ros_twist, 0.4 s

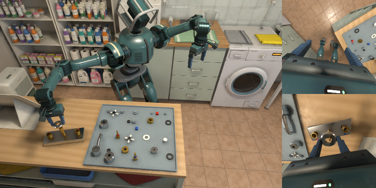R 222 -715 1017, -1 0 -100, -50 -87 0, 49. L 495 86 1191, 0 0 -100, 0 -100 0, 110. Base. Camera 1041 -785 1837, -57 46 -68, 64 77 -2

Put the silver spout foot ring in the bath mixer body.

right_twist: {linear: {x: -0.018, y: 0.010, z: -0.076}, angular: {x: 0.00, y: 0.00, z: 0.00}}
right_gripper: {position: 0.036}
left_twist: {linear: {x: 0.000, y: 0.000, z: 0.000}, angular: {x: 0.00, y: 0.00, z: 0.00}}
left_gripper: {position: 0.110}
cmd_vel: {linear: {x: 0.000, y: 0.000}, angular: {z: 0.000}}
